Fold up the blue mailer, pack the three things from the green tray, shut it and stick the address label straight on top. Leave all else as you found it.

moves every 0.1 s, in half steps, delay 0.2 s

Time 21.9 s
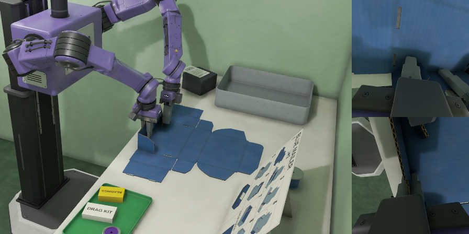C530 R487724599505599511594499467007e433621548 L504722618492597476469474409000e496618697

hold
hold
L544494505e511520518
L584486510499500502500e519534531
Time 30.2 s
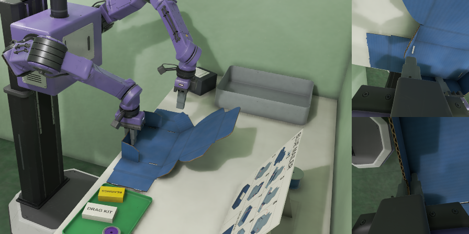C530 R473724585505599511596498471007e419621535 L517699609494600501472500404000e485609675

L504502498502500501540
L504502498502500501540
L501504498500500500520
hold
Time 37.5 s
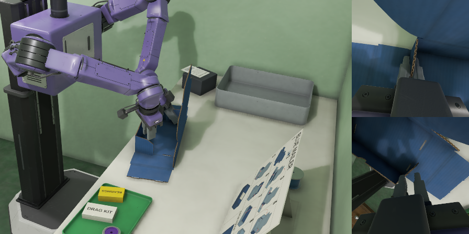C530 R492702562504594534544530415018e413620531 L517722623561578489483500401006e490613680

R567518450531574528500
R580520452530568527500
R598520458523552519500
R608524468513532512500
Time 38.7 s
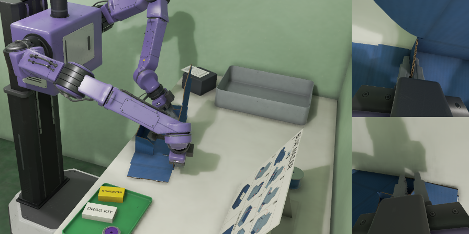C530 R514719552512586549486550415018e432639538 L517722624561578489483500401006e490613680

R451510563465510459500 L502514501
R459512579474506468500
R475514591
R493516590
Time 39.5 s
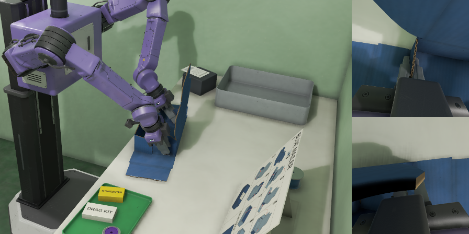C530 R506720574538588527490533406018e425615543 L516722624561579490484500401006e490613681

hold
R503502502
hold
hold
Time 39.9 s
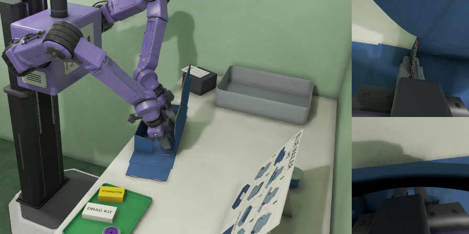C530 R507720578538588527490533406018e427614546 L516722624561579490484500401006e490613681

R483480463500500500526
R462460424500502497500
R449448388499504494500
R449454370496506492500
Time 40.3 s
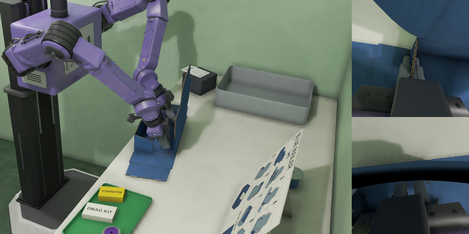C530 R506718576538589527490533406032e427614546 L516722624561579490484500401006e490613681

R459466360494508491500
R469480353493508490500
R483498348494510488500e420540440
R493512345494510488500
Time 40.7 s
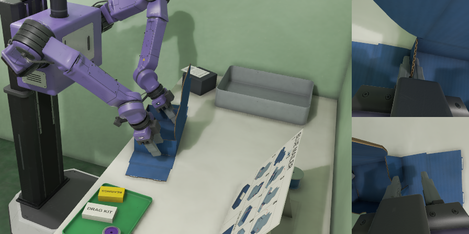C530 R497710553544587523488531406044e407611534 L516722624561579490483500401006e490613681

R499522347494510488500
R501524354493510490500
R501518394
R502512440
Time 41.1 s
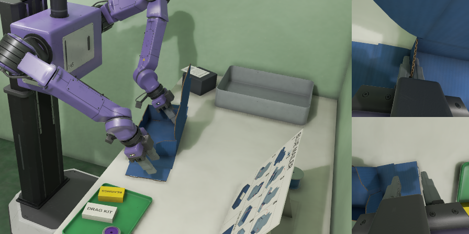C530 R495711532551584518486529405044e398618527 L516722624561579490483500401006e490613681

R504506478498502499500
hold
R504502498
hold
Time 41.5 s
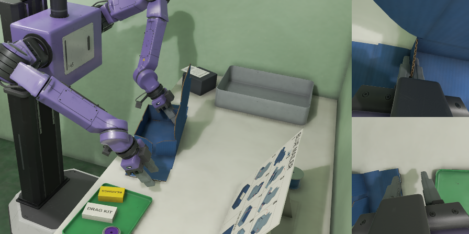C530 R495713521553583515484528405044e395624524 L516722624561579490483500401006e490613681

R500508503508500499500 L504514498492500501500
R497514508522502497500 L504512498476500505500
R496522512536502495500 L506510499462500507500
R496524515545502493500 L504510501451500509500e541536593
R502520531540500493500 L504508501457500508500e541546593
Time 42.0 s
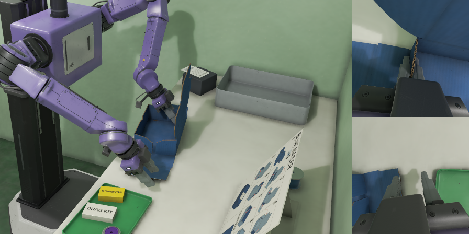C530 R494714522554582520484534407044e393628522 L516722624560578485483494402006e492613685

R510512557526500495500 Le530540567
R513502567 L504510501496498502500e515526521
R511496556 L504512498520498497500e498506469
R507488540 L504514498536498495500e486492432
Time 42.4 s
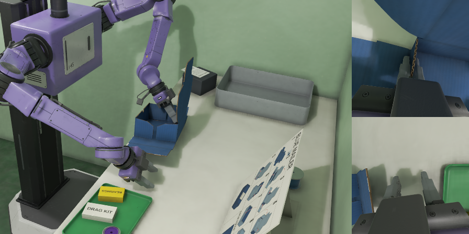C530 R495717528557574535485552416044e391635520 L516722624557576468483473405006e497618697

R507482540 L504514498546498492500e477488411
R511474556 L502514497540498493500
R516460576 L504514498
R518452590
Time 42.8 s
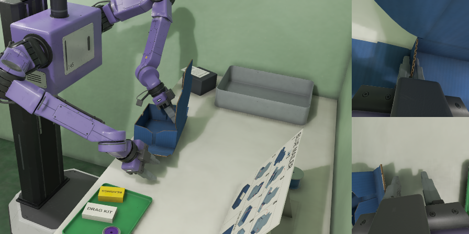C530 R496715536557573536485553416044e392632521 L516722624559579483483491402006e493615686

R519450599497500500500
R519458599496500502500
R517470595496500502500
R515484588496500502500 L503514502501500498500
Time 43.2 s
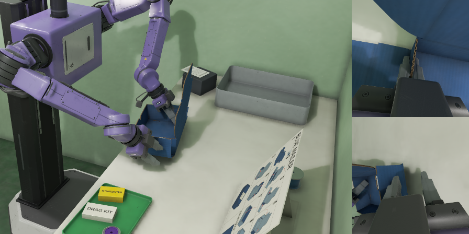C530 R499707549558574535485552416044e397622525 L516722624560579489483498401006e492615684

R514496582
R513508577497498500500
R512520571496498502500
R510530557489498504500
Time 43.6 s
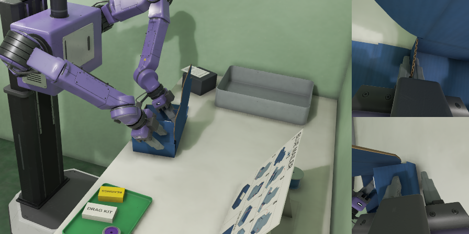C530 R501704562557575533484550415044e403615530 L516722624560579489483500402006e492615683

R509536542476498505500
R507534525474498505500
R504526511
R503516502490500503500
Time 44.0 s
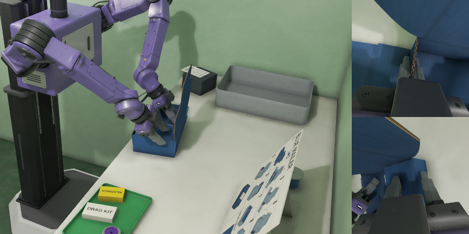C530 R503707571556577530484546413044e412609538 L516722624560579489483500402006e492615684

hold
R503510502499500502500
hold
R503506502
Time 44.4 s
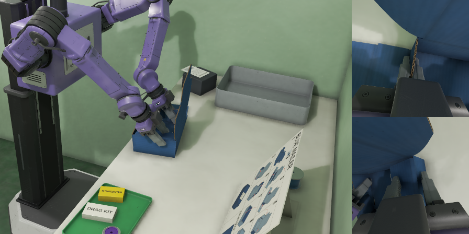C530 R503710573555580523483537409044e417604546 L516722624560579489483500402006e492615683

hold
hold
hold
Re503500502
hold
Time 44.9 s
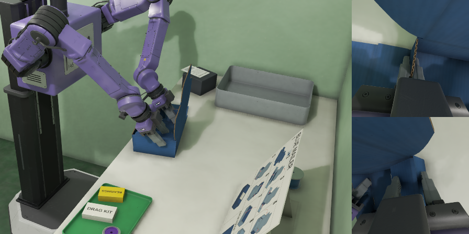C530 R503710573555580523484537409044e418604546 L516722624560579489483500402006e492615683

Re505498506
hold
R503508502497500500500
R503522502478502496500e531482553
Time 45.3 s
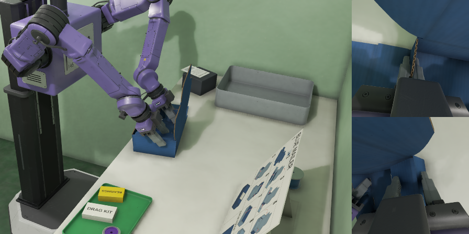C530 R503710573555580522483537409044e418603547 L516722624560579489483500402006e492615683

R504534501459504492500
R502546494443504490500
R501550486440504490500
R499544477445502494500
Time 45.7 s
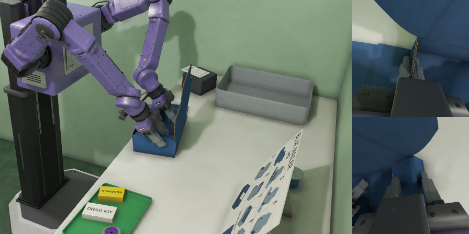C530 R503711573557581515483529406044e422601554 L516722624560579489483500402006e492615684

R499534474454502498500
R500522480470500500500
hold
hold
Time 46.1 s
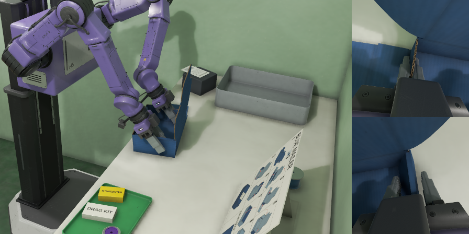C530 R502719570560579487482497402044e434600579 L516722624560579489482500402006e492615683

L503514500
hold
R503504500499500502460
R503504500499500502460
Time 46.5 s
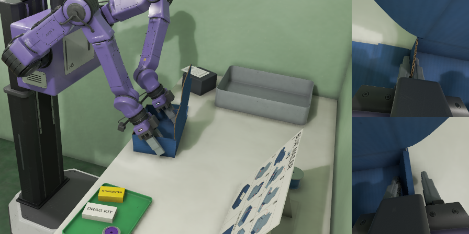C530 R502719569560578484482493402044e435600581 L516722624561579489482500402006e492615683

R504502498500500500464
hold
hold
hold
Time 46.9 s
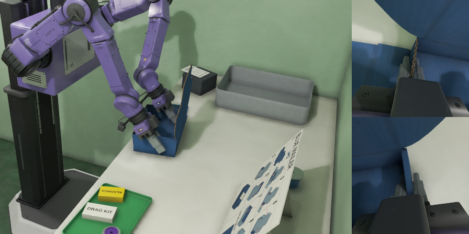C530 R502719569560578485483495402013e434600578 L516722624560579489483499401006e492615683

hold
R502510497493502502508
R502516497
R502520497
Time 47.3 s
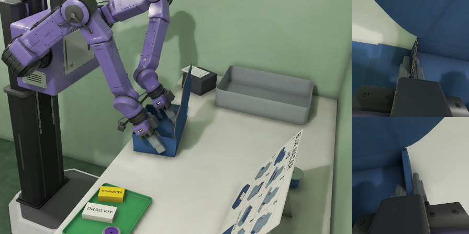C530 R502719569560578486483496402013e434600577 L516722624561579489483500401006e492615683

R503522500499500502508
R502524501504500501500
R503526502510500500508
R504524505514498498500
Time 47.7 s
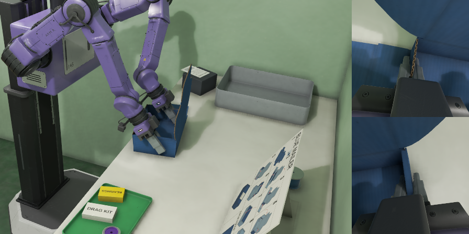C530 R502720569560579484482494402015e435601579 L516722624561579489483500401006e492615683

R505520504515498496500
R505518504
R506518502506498495500
hold
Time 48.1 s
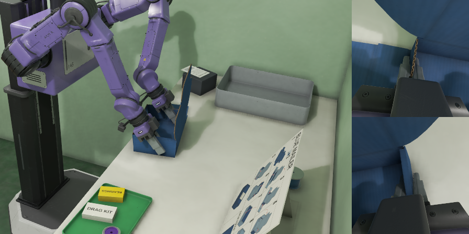C530 R502721570559580489481500402014e434602574 L516722624561579489483500402006e492615683

hold
hold
R504514501498498496490 L503506500
R504510498494498498500 L503498500
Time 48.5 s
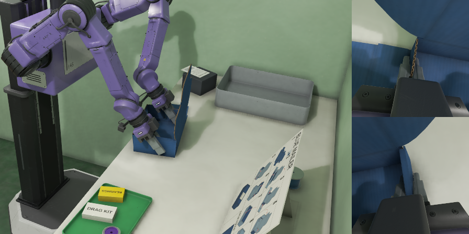C530 R502721570560580490481502402014e434602572 L516722624561579489483500402006e492615683

hold
hold
hold
L504498498
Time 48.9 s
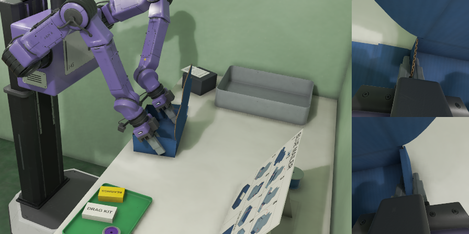C530 R502721569559580489481500402013e434601574 L516722624560579489483500402006e492615684

hold
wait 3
L495496484501500508538
L489492464503500517500
L482492440504502525500
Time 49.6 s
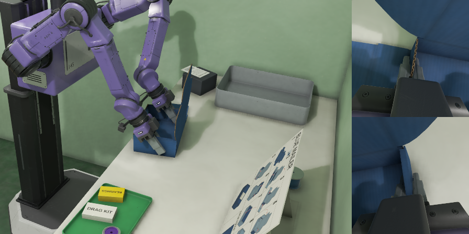C530 R502721569559580489481500402013e434601574 L517722624560579490483500401006e492614683

L483496423504502528500e504520478
L487500413503502522500e503530462
L490498420499500512500
L484474468493500492500
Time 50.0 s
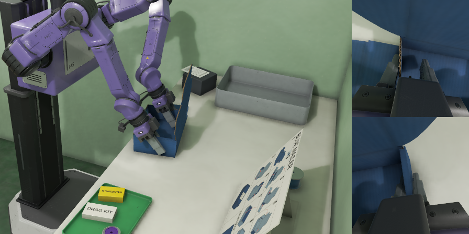C530 R502721569559580489482500402013e434601574 L514720617552585491483501402045e492615681

L474444525485498479500e472440521
L466422572484500478500e470416567
L465416594482500487500e474416603
L475424608485500496500e480432632
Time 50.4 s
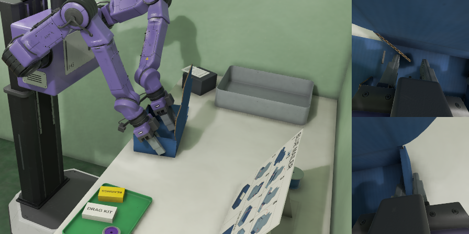C530 R502721569559580489481500402013e434601575 L511715611553584488483497402044e489611681

L488440618486500505500e485454655
L503466627487500508500e490484672
L517490632488500509500e493512681
L528512633487500510500e488538685
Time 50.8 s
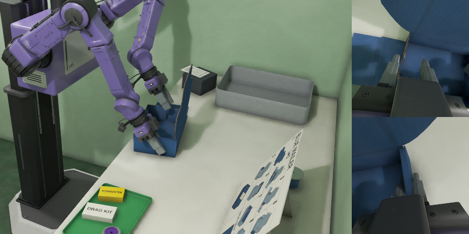C530 R502721569559580489482500402013e434601574 L507704626555581482482490402044e486602697

L537526632488500509500e478558685
L542538628488500509500
L544546625488502509500
L546552623490502510500
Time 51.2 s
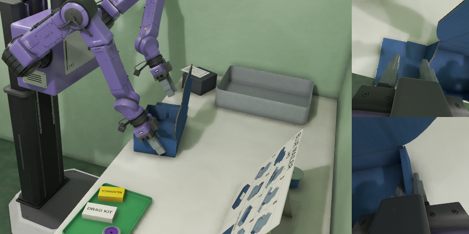C530 R502721569559580489482500402013e434601574 L512704650551582475483481403044e484609734

L544552615490502510500
L531540583492500507500
hold
L506510515499500502500
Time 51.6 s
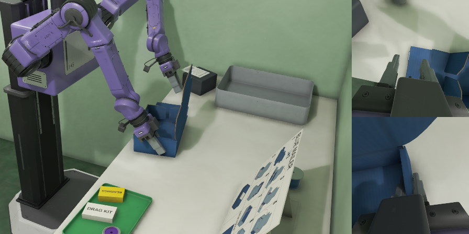C530 R502721569559580489482500402013e434601574 L520711669546583469483474405044e474622755

hold
L502502501
hold
hold
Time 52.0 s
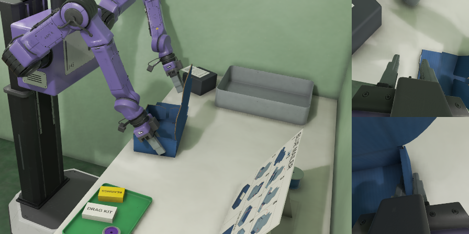C530 R502721569559580489482500402013e434601574 L521713672545583467483472406044e472623757

hold
R498506476 L499500472
R492504450 L495502446
R487502423 L490502423
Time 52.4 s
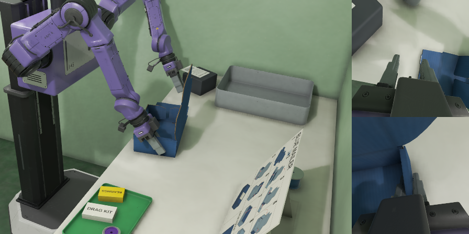C530 R502721569559580489482500402013e434601574 L521713673545583468483472405044e472623757

R485504412 L486500415
R484504411 L483500413
R483504413 L481500414
R483504413 L483500413
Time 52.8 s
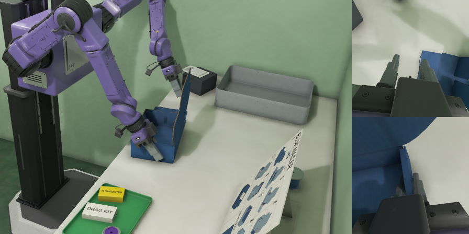C530 R500721557559580489482500402013e430602563 L519713660545583468483473405044e483621746

R482504417 L483500415
R489506437 L486500438500502500500
R495508464
R499508484498500496500
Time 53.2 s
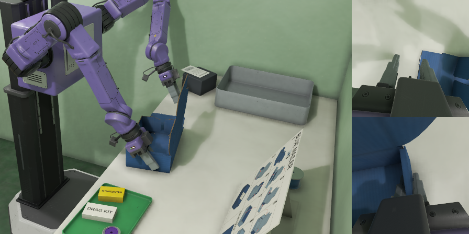C530 R497721545559580489482500402013e425603555 L517713648545583468483473405044e489618735

hold
hold
hold
hold
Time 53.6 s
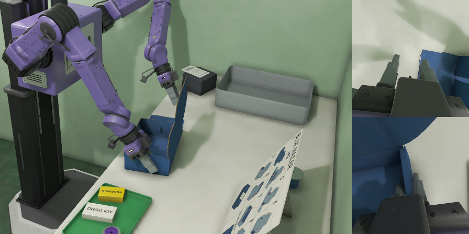C530 R496721543559580489481500402013e423604552 L516713646545583468482473405044e491618730

hold
R502508497515500494500 L502508497483500503500
R501508496532500491500 L505516494468500506500
R502506494544500488500 L503522490457500508500
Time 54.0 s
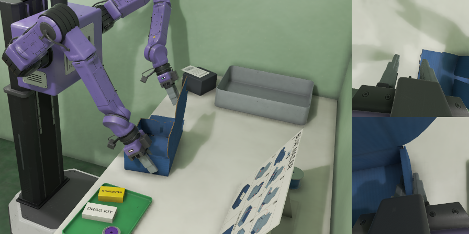C530 R496721543559580489481500402013e423604552 L516713646545583467482473405044e491618730

R502506491547500487500 L500522480457500508500
R502506491536502489500 L495516456466500505500
R502506494519502491500 L490508433
R503506500492500497500 L490500436
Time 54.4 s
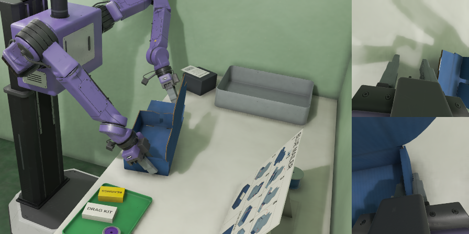C530 R496721542562578508482525405013e408614533 L516717642541575448484450415044e490631742

R503508502470500500500 L491492451
R504508505456500502500 L493484460
R504510505452498504500 L493478452
R503510502464498501500 L490466433
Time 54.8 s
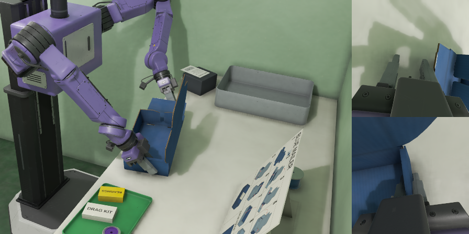C530 R496721542561579501481516403013e414609540 L514716634541573446484447417044e494631735

L487454413e517454416
L484450404503502500500
L482452400504500501500
L483464403506500499500
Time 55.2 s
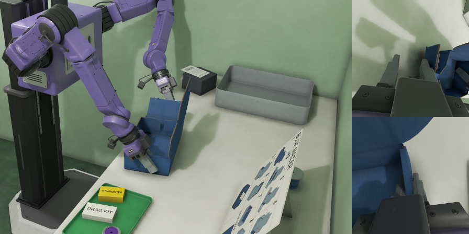C530 R496721543559580489481500402013e423604551 L512710622541573446484447417044e497625723

L483476408506500499500
L485490412
L486500418
L487512423503500500500
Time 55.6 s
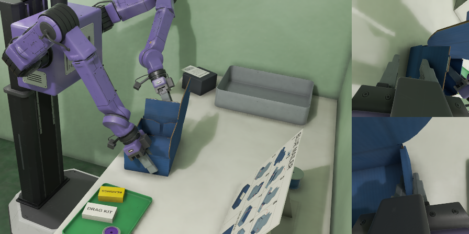C530 R496721542559580488481500402013e423604552 L510705609541575448484450415044e497620710

L488522432506500499500
L492530447517502497500
L495536466525502496500
L499530484525502496500
